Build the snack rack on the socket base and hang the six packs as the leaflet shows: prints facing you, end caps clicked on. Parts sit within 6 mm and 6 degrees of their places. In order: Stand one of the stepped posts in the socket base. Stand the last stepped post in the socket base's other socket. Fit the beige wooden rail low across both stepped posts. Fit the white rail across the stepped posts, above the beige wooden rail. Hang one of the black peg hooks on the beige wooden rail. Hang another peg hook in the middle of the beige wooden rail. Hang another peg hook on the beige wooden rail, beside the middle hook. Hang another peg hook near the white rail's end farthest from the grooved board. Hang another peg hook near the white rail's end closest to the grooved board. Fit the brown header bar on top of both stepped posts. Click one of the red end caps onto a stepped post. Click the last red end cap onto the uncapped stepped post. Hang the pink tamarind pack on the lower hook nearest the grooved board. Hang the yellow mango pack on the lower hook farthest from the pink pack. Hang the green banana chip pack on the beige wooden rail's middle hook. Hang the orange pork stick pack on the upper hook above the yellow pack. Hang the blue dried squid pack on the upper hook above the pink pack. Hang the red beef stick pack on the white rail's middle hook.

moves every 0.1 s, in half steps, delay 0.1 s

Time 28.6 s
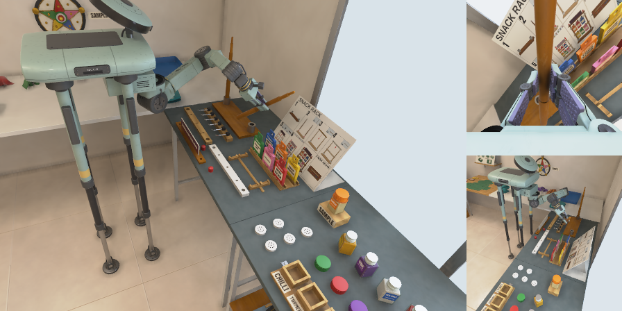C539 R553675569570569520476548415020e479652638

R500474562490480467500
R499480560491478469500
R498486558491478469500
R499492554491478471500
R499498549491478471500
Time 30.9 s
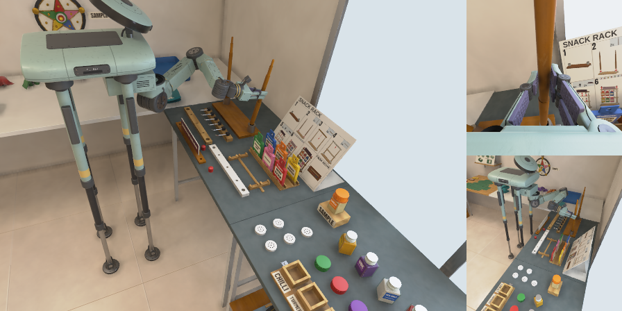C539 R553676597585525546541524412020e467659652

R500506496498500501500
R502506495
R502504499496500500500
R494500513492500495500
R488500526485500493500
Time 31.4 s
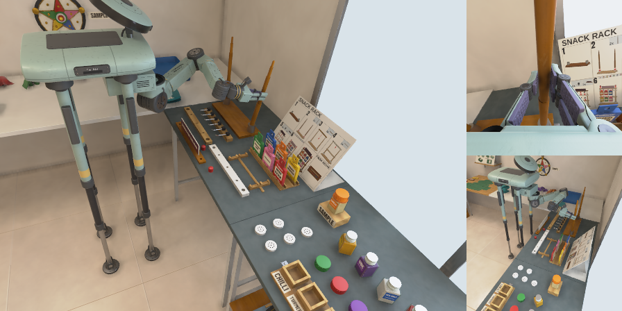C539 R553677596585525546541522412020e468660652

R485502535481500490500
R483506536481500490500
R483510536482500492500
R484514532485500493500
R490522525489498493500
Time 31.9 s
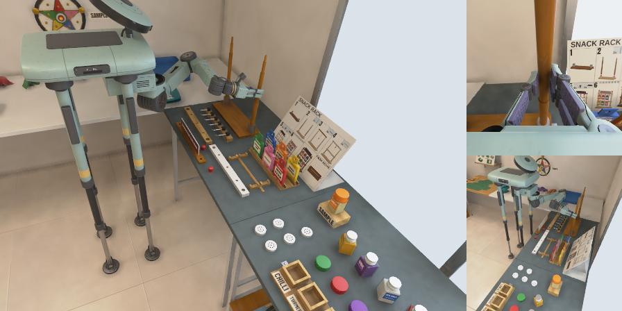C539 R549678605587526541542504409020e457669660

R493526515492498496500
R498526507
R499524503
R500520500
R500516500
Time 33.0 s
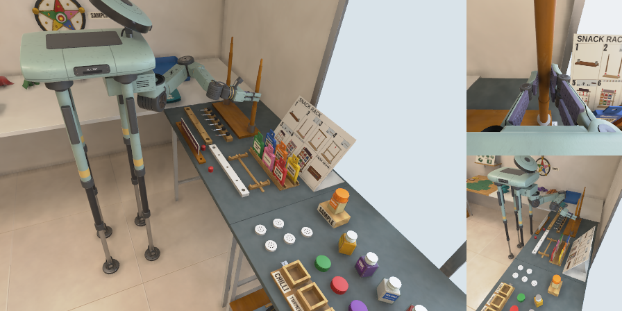C539 R548685608588525541543499409020e453676663

R501500502500500500500
hold
hold
hold
hold
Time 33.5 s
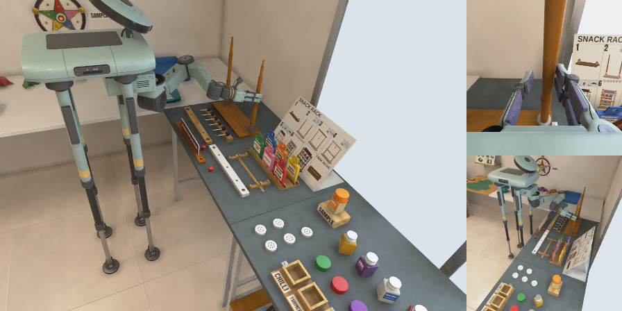C539 R548686608588525541543499410040e453675663

hold
hold
hold
hold
hold
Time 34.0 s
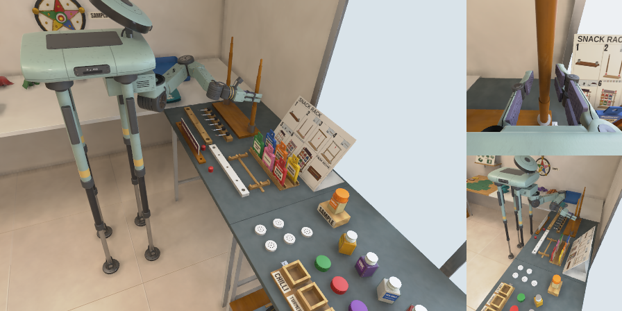C539 R548686608588525541543499410040e453675663

hold
hold
hold
hold
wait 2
R492488496
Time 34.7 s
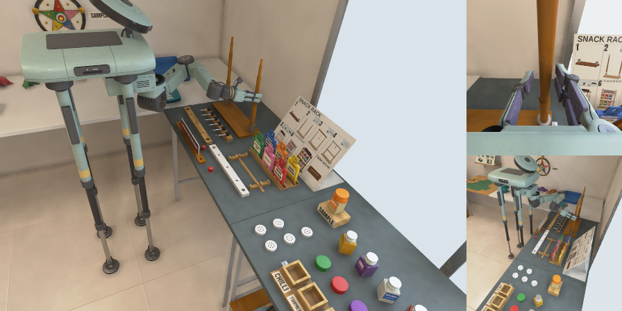C539 R548686608588525541543499410040e453675663

R485476493
R474464488e490460497
R472460487e485438493
R471458485e485446495
R476462488503504501500
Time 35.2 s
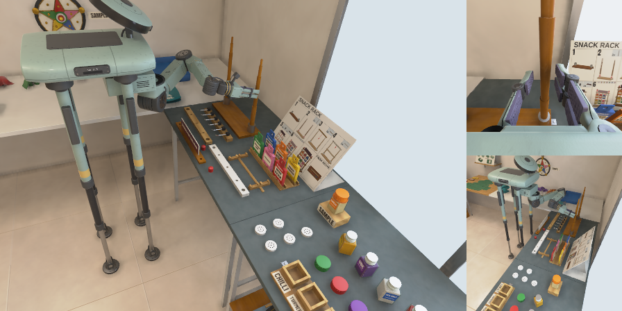C539 R542678606588525541543499410040e451668663

R488474496508514505500
R498484505514522508500
R502492512518528508500
R503494514521530509500
R503498514519530512500
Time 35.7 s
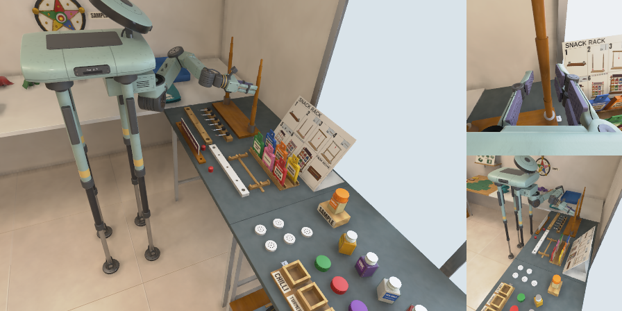C539 R540672606592526529527511404040e440665665

R501502515519530512500
R497508514519530512500e425510511
R495512515519530512500e427504506
R492516512518530513500
R488520513518530515500
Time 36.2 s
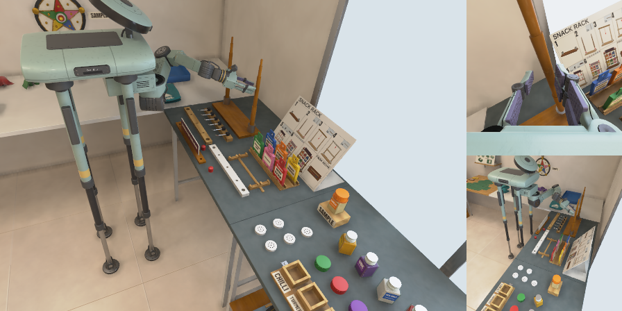C539 R540674610594533509499530405040e422668668

R483524511519528516500
R478526510519528516500
R473532508517528517500
R467536510516528520503
R460540508516528520500
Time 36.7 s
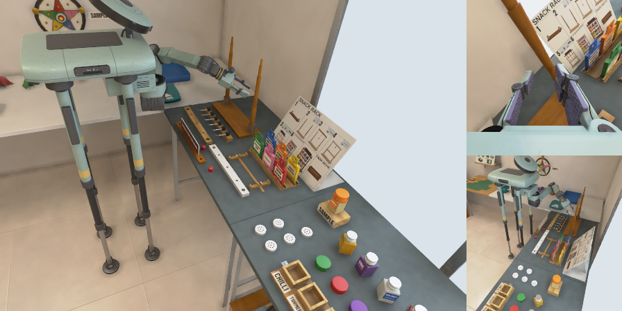C539 R534681612588547492469543415040e407666667

R453544507515528522500
R446552505513526523500
R437556504512526526500
R426560502508526527500
R418562503506524528500
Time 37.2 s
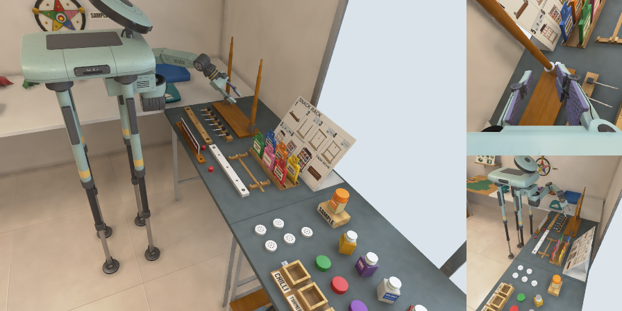C539 R520694614573565479442543431043e395668665

R412566503502524529500
R409564502498522529500
R406562501495520527500
R406560501493520528500
R406558501491518527500
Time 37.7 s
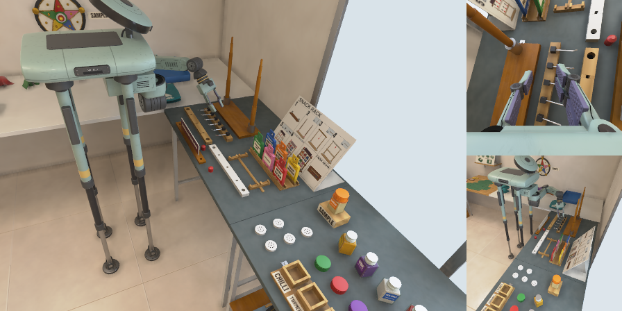C539 R496710614550579465421526445043e382680662

R408556500488518526500
R420552498488518524500e464528479
R438550493487516522500
R464540490489512517500
R483530489493508511500
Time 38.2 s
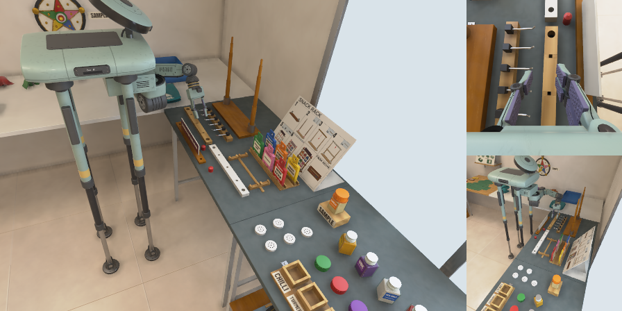C539 R477723614530582451411506455043e371690656

R495516493
hold
R500500500501500502500
hold
hold
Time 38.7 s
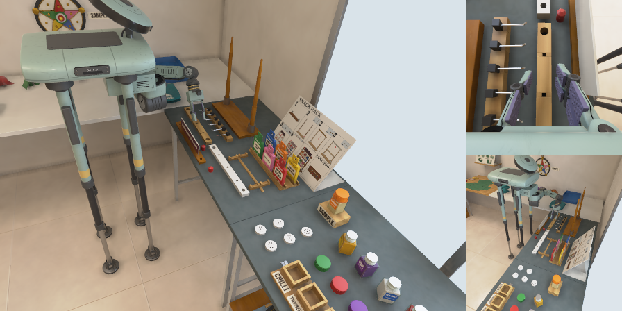C539 R475727612524582448409500458043e372691657

hold
hold
R504514492
R506528483
R509534478
R509534479
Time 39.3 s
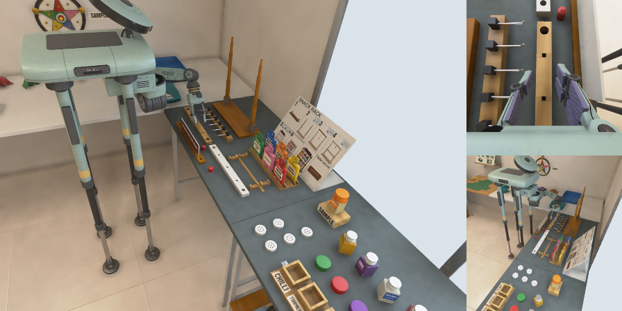C539 R476731610524582448409499458043e372692657

R508530482
R506526483
R506522487
R505516490
R504508492
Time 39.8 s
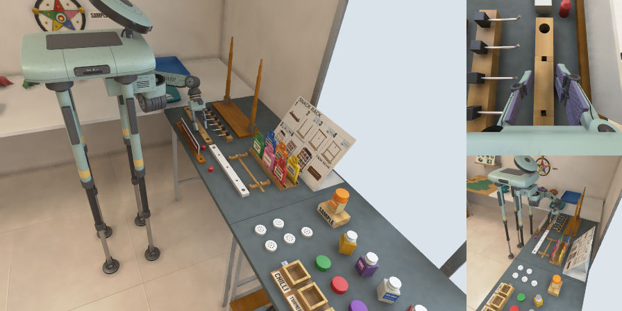C539 R478738605524582448409499458043e375695658

hold
R500500500
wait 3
R499500498
R501502497500500500460
R501502497500500500460
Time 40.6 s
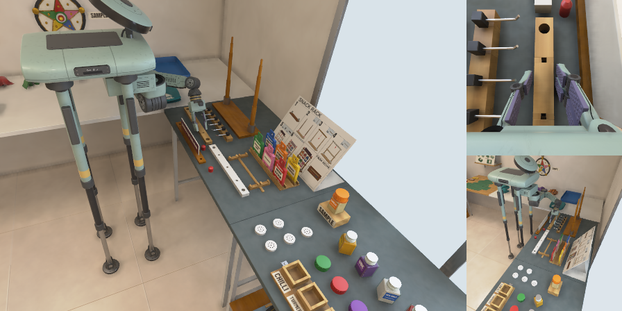C539 R478739604524582448409500458043e376696659

R500500500500500500460
R500500500500500500461
hold
hold
hold
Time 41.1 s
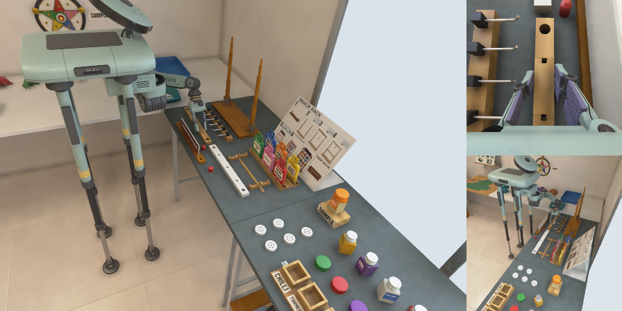C539 R478739604524582448409499458036e376696659

hold
R499488498
R501476497
R501466497
R500460500
R503450503
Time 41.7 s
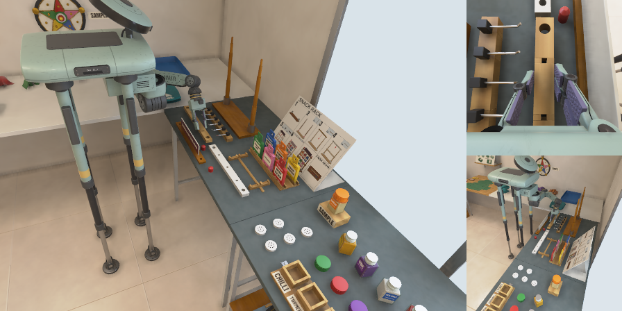C539 R478734604524582448409500458035e377694659

R508438505
R519422510
R527412516
R535406519
R538404522
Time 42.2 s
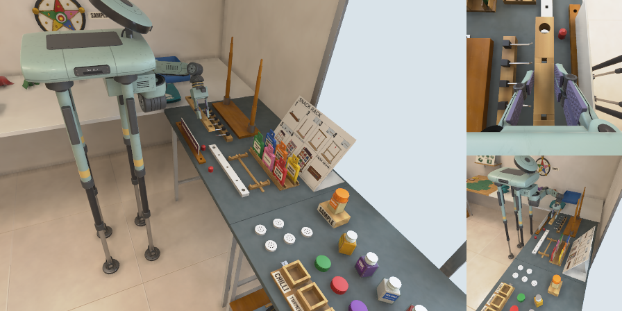C539 R481716606524582448409499458035e382685662

R539406524e545446513
R541406523e544442509
R543404524
R543406523
R543408523
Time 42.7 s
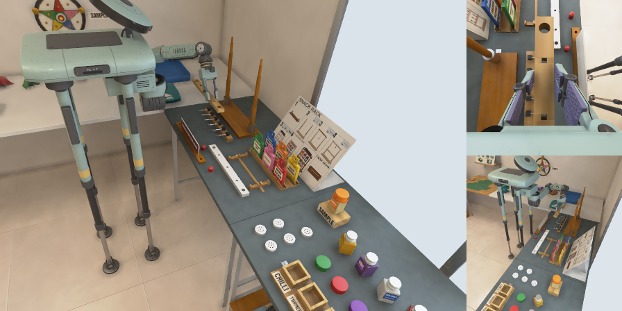C539 R492691612523582448409499458035e395670665

R543406523
R544406522e555442492
R544406520e555440488
R546404519e556442485
R545404517e560444482
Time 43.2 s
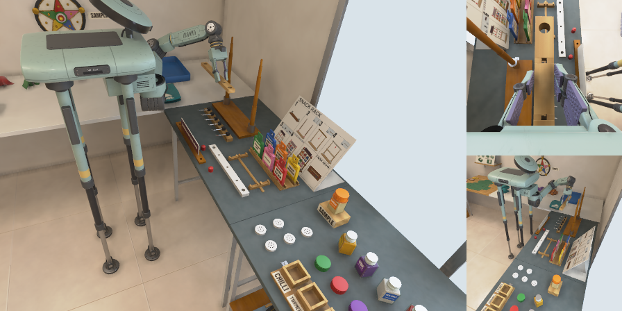C539 R503666618523582447409499458035e409656664

R546406515e563446479
R548406514e575458478
R550408514e586468479
R552414515
R550426514
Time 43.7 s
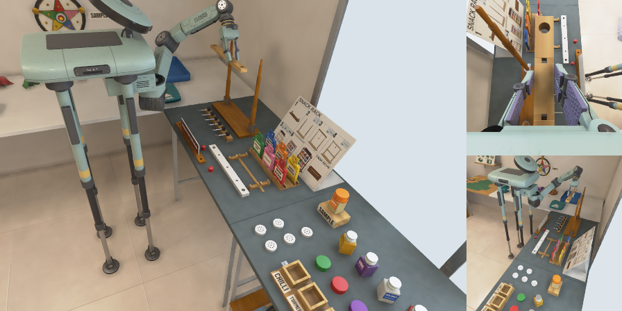C539 R516640622523582447409499459035e429644659

R545440513
R539460513
R529480510
R515492507
R505498502502498499500
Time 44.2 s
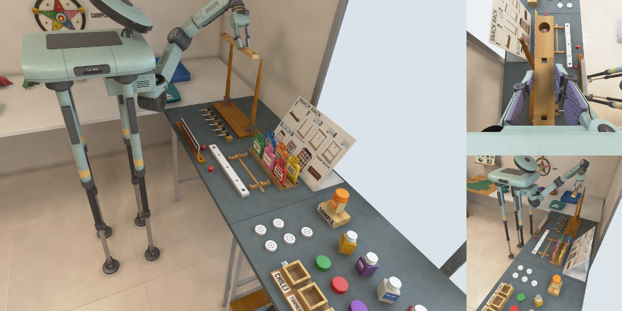C539 R526626625523582447409499459035e445636650

R500500500
hold
hold
hold
hold
R515500505
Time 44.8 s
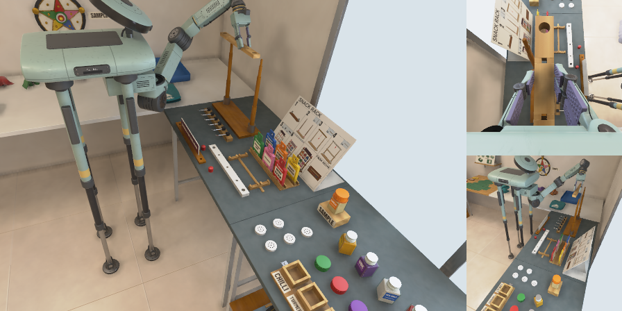C539 R527626626524582448409500458035e445635650

R529500510
R540500515503500501500
R543502518503498503500
R536506517505498502500
R526512512505500502500
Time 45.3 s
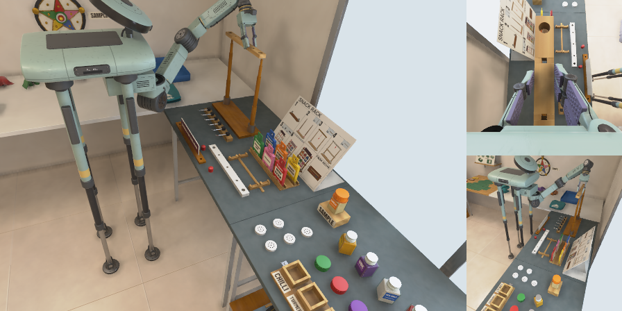C539 R536626629523583449409498458035e454634646

R511518507
R503524503
R501526502502498499500
R501528502
R500530500
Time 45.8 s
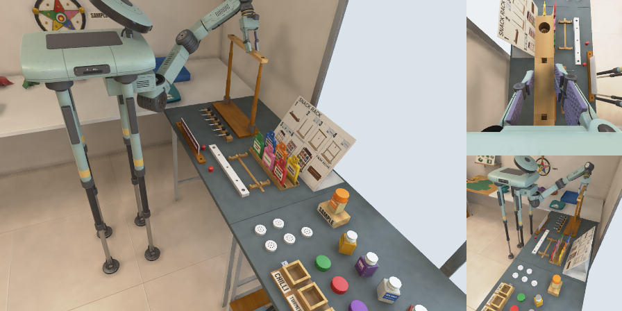C539 R538631631523584451410499457035e455636646

R498532501
R498532501
R500530500
R497532497502502495500
R493530498507500489500
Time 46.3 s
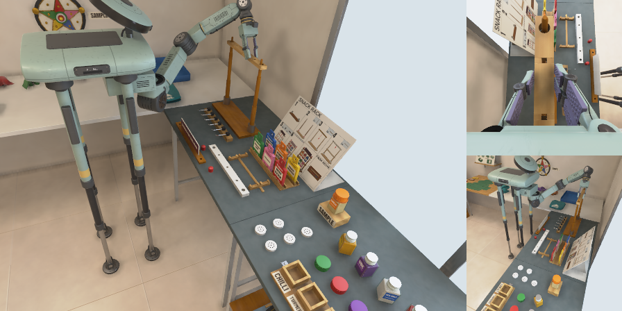C539 R538641631523584451410500457035e451641652

R491526499507500485500e451512524
R490524497509500484500
R492522496508500486500
R495520498507500489500
R497512499
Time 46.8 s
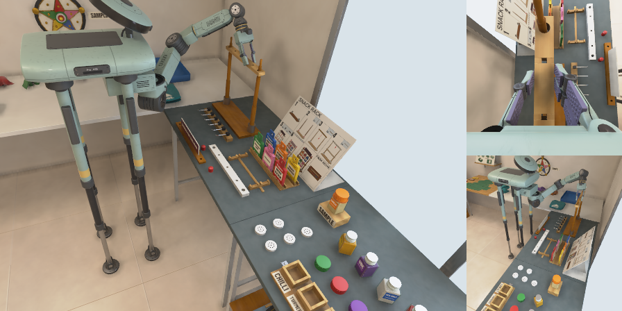C539 R536648630534583456411514458035e440645658

hold
R500498500500500500500
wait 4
R498502501
R498506501
R500508500
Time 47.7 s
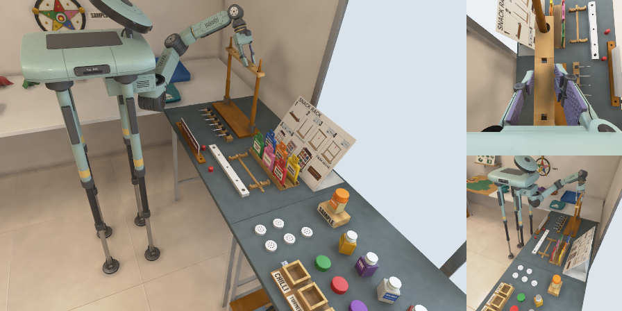C539 R536649630535583457411516458035e438647659

R500510500
R500510500
R500510500
R500508500
R498508501
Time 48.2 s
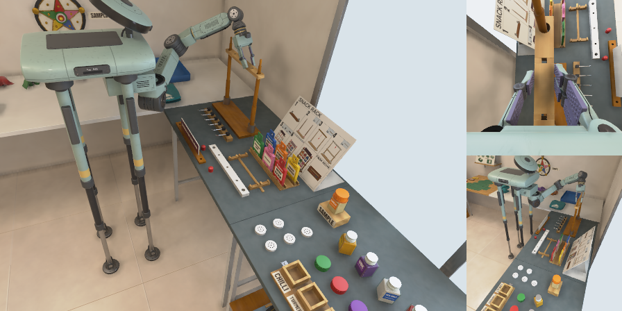C539 R536652630535583457411516458035e437648660

R500508500
hold
hold
R506502500495500510500
R509496501492500518500
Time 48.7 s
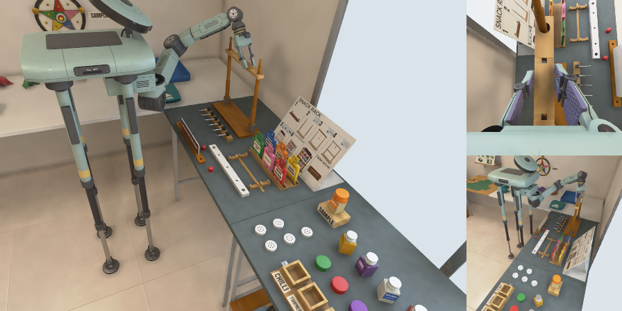C539 R536652630536583457411517458035e437648660

R509492501492500518500
R505490502496500512500
R501492504
R501496502502500499500
R497494499503500490500
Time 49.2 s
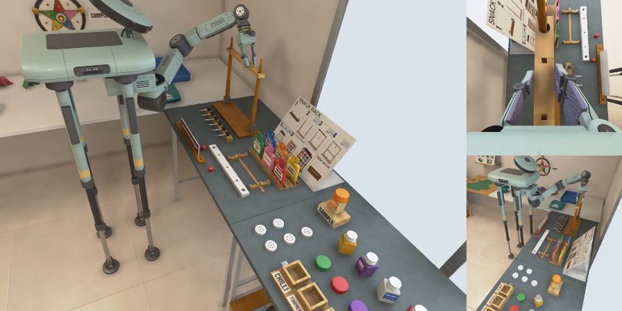C539 R537650630525584452410503457035e445646657

R492490496505500485500
R490492497507500485500
R493494498508500486500
R497498499
hold
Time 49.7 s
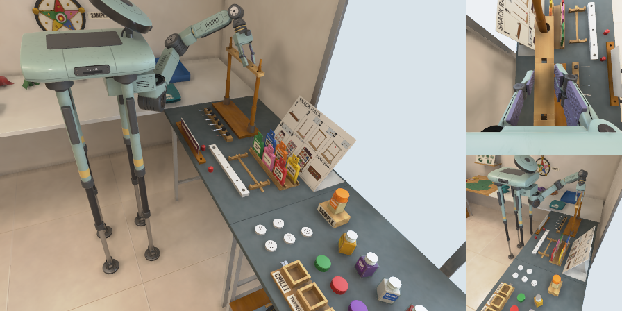C539 R536649630535583457411515458035e439647659

hold
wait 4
R500502500
R500506500
R500510500
R498510501
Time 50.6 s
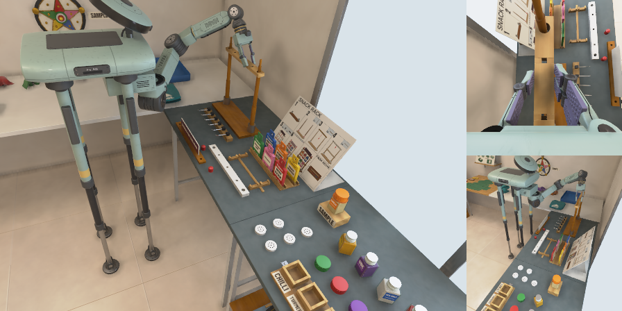C539 R536649630535583457411516458035e438647659

R498510501
R500508500
R500508500
R500508500
hold
